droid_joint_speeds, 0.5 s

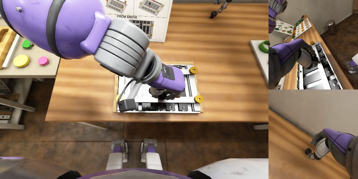R joints 104 46 -89 53 82 -45 10, 681 -382 63, 0 0 -100, 100 -1 0, 38, tips 15 20 125, 24 73 125, 6 74 126, -10 40 66. L joints 115 22 -107 137 55 -47 41, 251 -87 81, 0 0 -100, -6 100 0, 18, tips 15 -29 124, 24 -63 125, 6 -62 125, -10 -43 56. Torso joints 455. Base. Head 0 69. Camera 132 0 434, 36 0 -93, 0 -100 0

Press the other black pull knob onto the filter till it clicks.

[-0.12, -0.06, 0.04, -0.11, 0.03, 0.10, -0.10, 0.61, 0.000, 0.000, 0.000, 0.000, 0.000, 0.000, 0.000, 0.000, 0.000, 0.000, 0.000, 0.000, -0.08, 0.01, -0.05, -0.03, -0.09, 0.01, -0.02, 0.96, 0.000, 0.000, 0.000, 0.000, 0.000, 0.000, 0.000, 0.000, 0.000, 0.000, 0.000, 0.000, 0.000, 0.000, 0.000, 0.000, 0.00, 0.00]
